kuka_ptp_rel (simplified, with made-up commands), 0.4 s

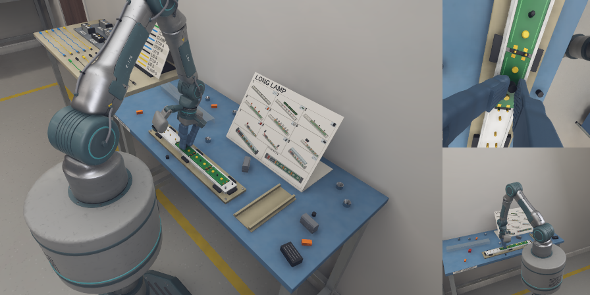R joints -17 44 118 8 29 -77, 420 137 45, -22 1 -98, -97 6 22, 12. Torso joints 296. Base. Camera -147 -682 853, 53 56 -64, 73 -68 1

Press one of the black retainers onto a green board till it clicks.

PTP_REL {A1 -0.01, A2 0.33, A3 -0.12, A4 0.06, A5 -0.22, A6 -0.05}
GRIP(9.7)
